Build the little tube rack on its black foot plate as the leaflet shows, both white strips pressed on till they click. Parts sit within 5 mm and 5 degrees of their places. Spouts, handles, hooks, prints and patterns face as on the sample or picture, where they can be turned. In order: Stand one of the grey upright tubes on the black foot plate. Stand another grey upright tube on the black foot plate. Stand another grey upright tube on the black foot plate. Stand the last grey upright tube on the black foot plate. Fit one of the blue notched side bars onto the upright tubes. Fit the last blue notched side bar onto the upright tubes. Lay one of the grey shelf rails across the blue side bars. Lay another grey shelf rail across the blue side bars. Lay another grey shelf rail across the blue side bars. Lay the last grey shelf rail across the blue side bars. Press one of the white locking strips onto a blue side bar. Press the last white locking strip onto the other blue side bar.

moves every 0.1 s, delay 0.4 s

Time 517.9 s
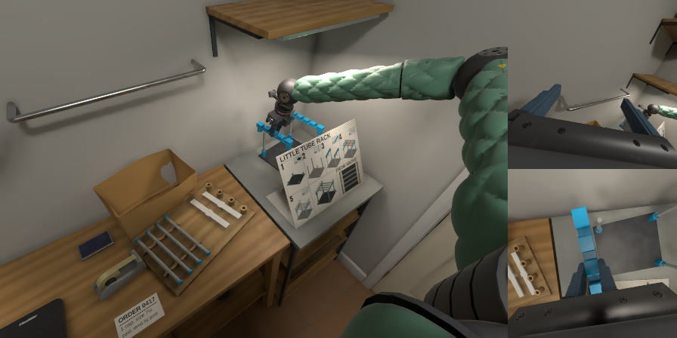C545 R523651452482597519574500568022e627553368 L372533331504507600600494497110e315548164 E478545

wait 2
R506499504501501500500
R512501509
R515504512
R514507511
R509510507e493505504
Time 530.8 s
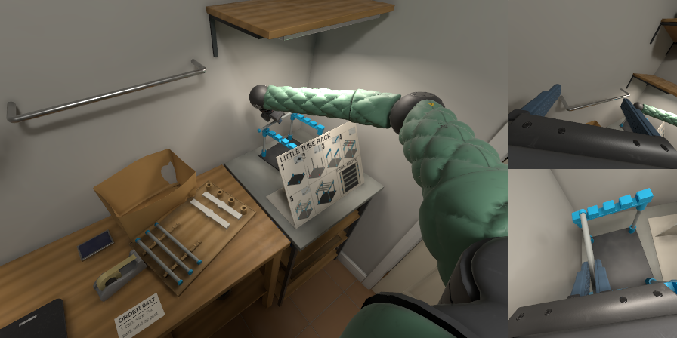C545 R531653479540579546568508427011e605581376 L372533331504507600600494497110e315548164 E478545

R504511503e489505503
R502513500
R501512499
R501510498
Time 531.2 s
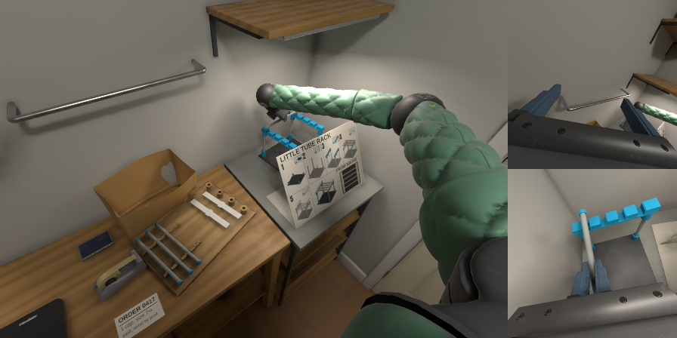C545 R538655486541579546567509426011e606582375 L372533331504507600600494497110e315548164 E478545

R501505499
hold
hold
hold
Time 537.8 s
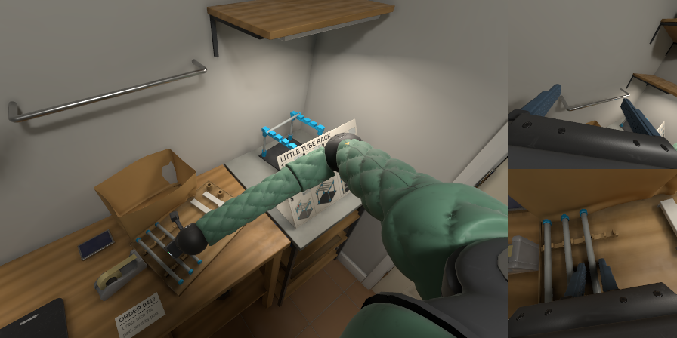C545 R431698353451579537562501579025e568611375 L372533331504507600600494497110e315549165 E478545

R503495497
R506489496
R511480494500500500500
R517471493500501500500e510484506
R523466498500505500500
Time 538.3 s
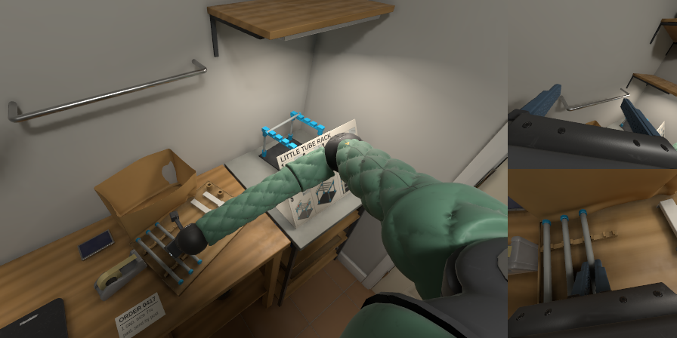C545 R431698353451579538562501579011e568611375 L372533331504507600600494497110e315549165 E478545

R530467510500510500500
R534473521500515501500e527490500
R534479529501518501500e525492499
R533483534501519501500e524494497
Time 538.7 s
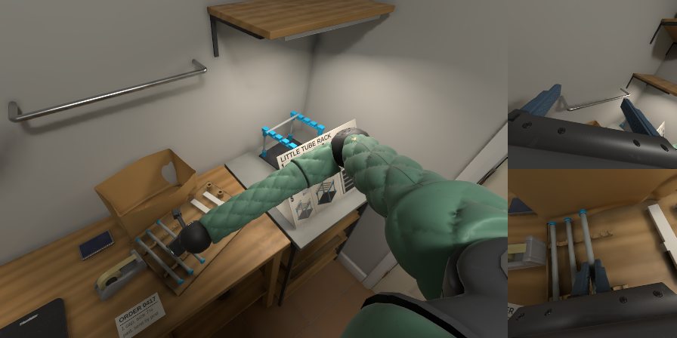C545 R436689351452579538563501578011e572608376 L373533331504507600600494497110e315549165 E478545

R532484536500520501500e522494497
R533484538500520501500e521492497
R533482539500520501500e520490498
R533480541500520501500e520489498
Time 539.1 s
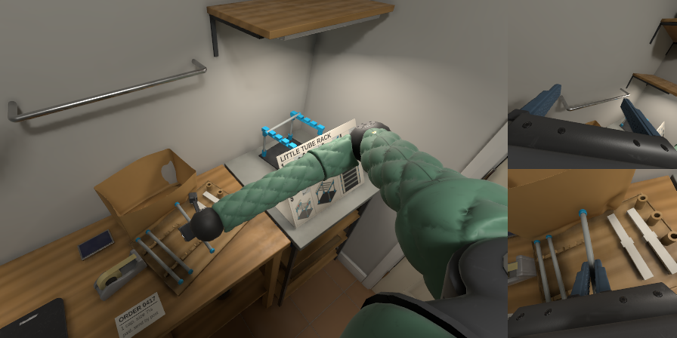C545 R450679361461578548578501562011e584602376 L372533332504507600600494497110e315549165 E478545

R532479542500519501500e518489498
R533478545501519501500e517488498
R532478544500519501500e514488499
R532477544500519501500e512489499
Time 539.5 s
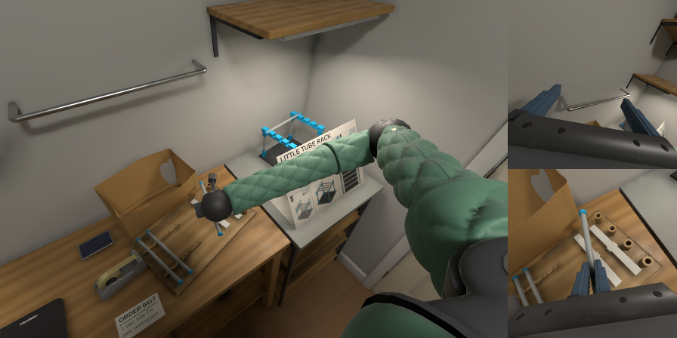C545 R463672377475578557593503537011e595599375 L372533331504507600600494497110e315549165 E478545

R532476544500519501500e511489499
R532476544500518501500e509487500
R532478544500518500500e508489500
R533480544501518500500e507490500
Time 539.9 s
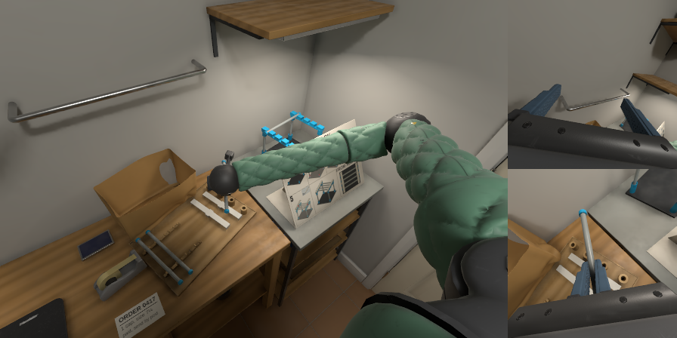C545 R476663396491578562599504509011e603594373 L372533331504507600600494497110e315549165 E478545

R534483544501517501500e506490500
R536486546500517501500e507493499
R535490543500516501500e503495500
R537492544500516501500e502496500
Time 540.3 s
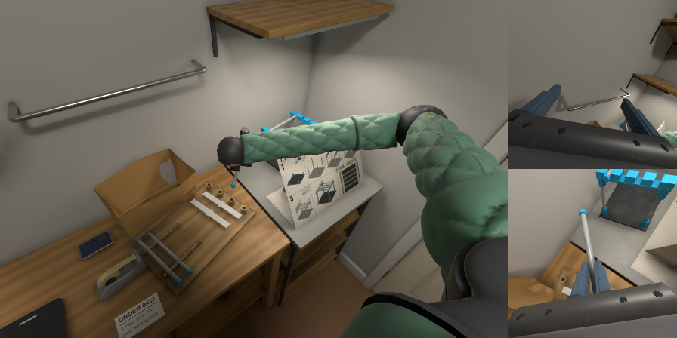C545 R490654415507578562598505482011e609588372 L372533331504507600600494497110e315549165 E478545

R537494543500514501500e501497500
R538497544500514501500e501498500
R538500543501514500500e496500502
R537502542501513500500e495501502
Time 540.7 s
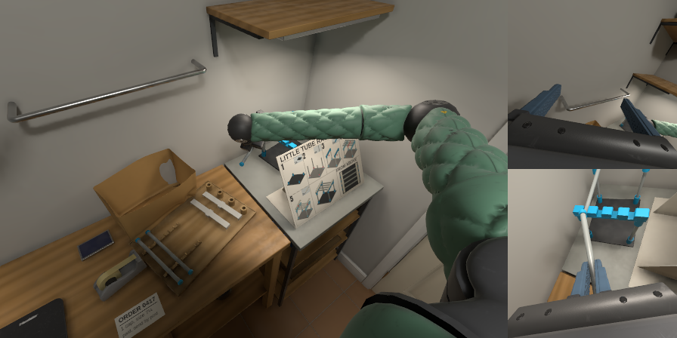C545 R504649434521578558591507459011e613584372 L372533331504507600600494497110e315548164 E478545

R538504542501513501500e493502503
R535506538500511501500e493502503
R531506533500509500500
R524503525501507500500
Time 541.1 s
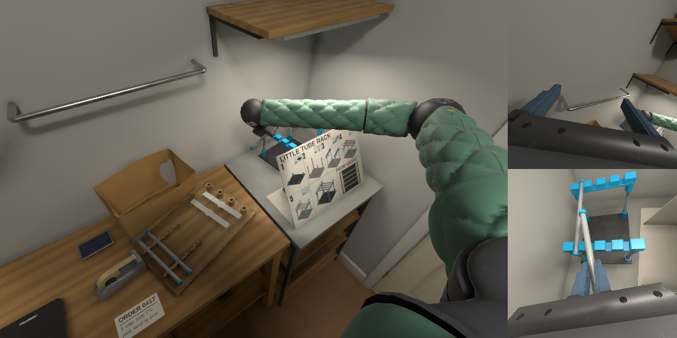C545 R520649452532579553580507441011e615583371 L372533331504507600600494497110e315548164 E478545

R516502515501505500500
R509500508
R503499502
hold
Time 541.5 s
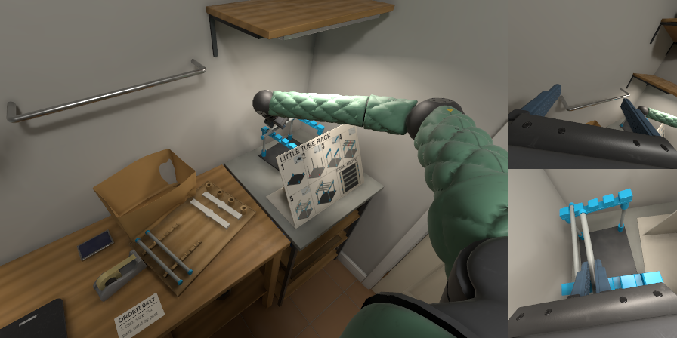C545 R534652468539579547570507429011e615582371 L372533331504507600600494497110e315548164 E478545

hold
hold
R506500504
R512500509
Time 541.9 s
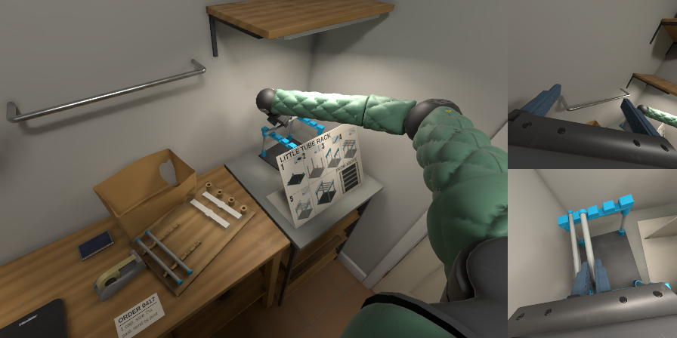C545 R537652471541579546568508427011e614583371 L372533331504507600600494497110e315548164 E478545

R519501515
R521502518e496499502
R518505515
R511508509501500500500
R505512503
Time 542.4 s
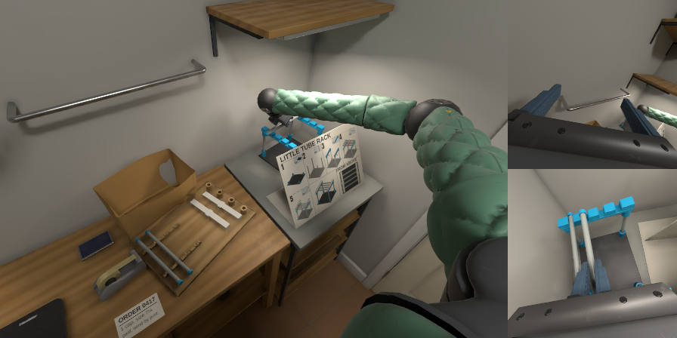C545 R539653473541579546568508427011e615583371 L372533331504507600600494497110e315548164 E478545

R501513500
R500513499
R501511499
R502507499
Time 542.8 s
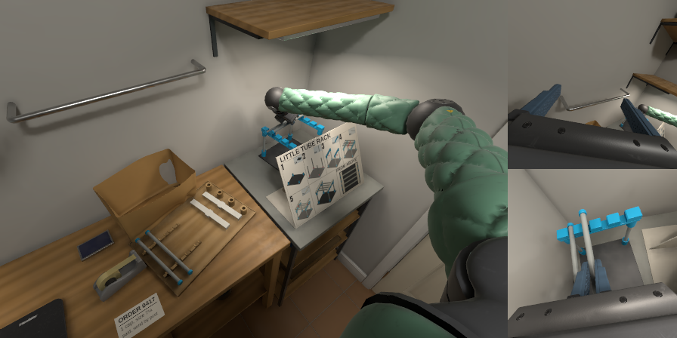C545 R545655479541579546568508427011e615583371 L372533331504507600600494497110e315548164 E478545

hold
hold
hold
R502502499
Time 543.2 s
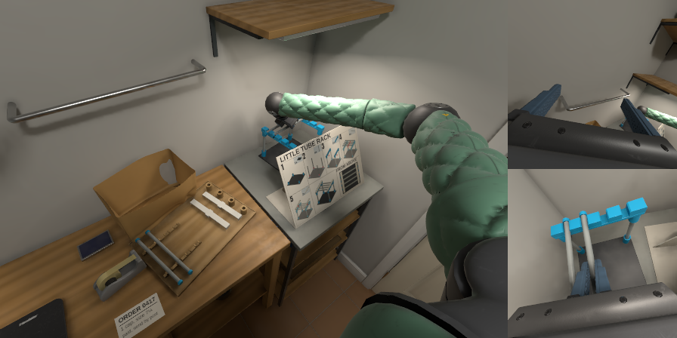C545 R546660480541579546567508427011e614586371 L372533331504507600600494497110e315548164 E478545

R502497499
R502491499
R502484499
R501483499
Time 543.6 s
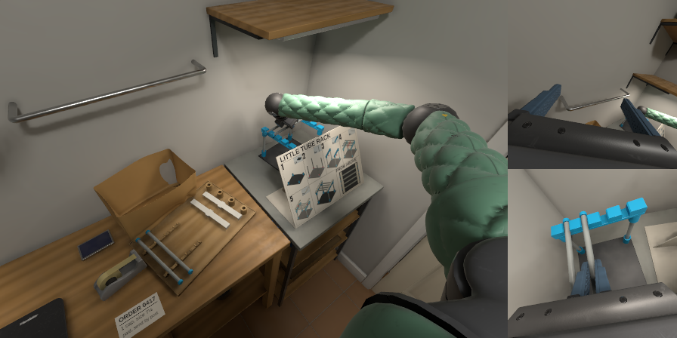C545 R545661480541578547567509427011e614586371 L372533332504507600600494497110e315549165 E478545

R501487498e495494504
Re493497504
hold
hold
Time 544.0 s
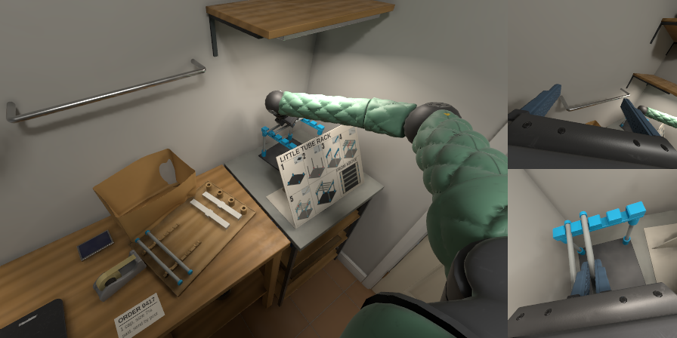C545 R546658479541578547568508427011e615585370 L372533331504507600600494497110e315548163 E478545

hold
R501499499501500499500
R500500499502500498500
R499504498503500497500
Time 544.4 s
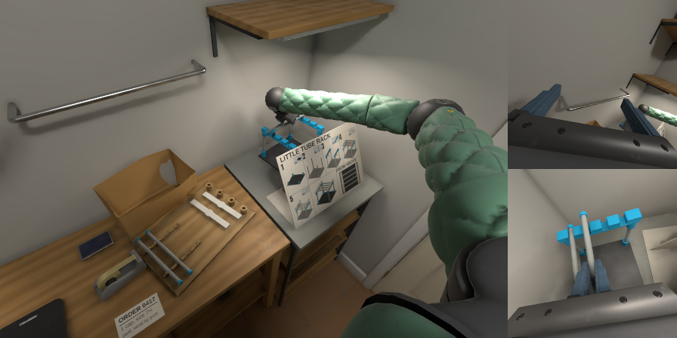C545 R546655480541578547568508427011e615583371 L372533331504507600600494497110e315548164 E478545

R500508498
R500510499501500499500
R501511500
R501510499
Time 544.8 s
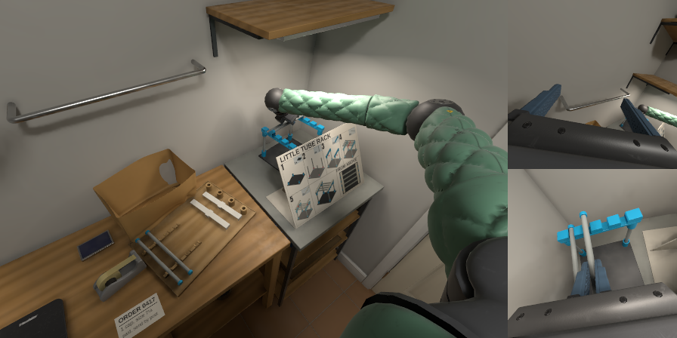C545 R546655480542577548568508427011e615583371 L372533331504507600600494497110e315548163 E478545

R502507499
R502503499
hold
hold
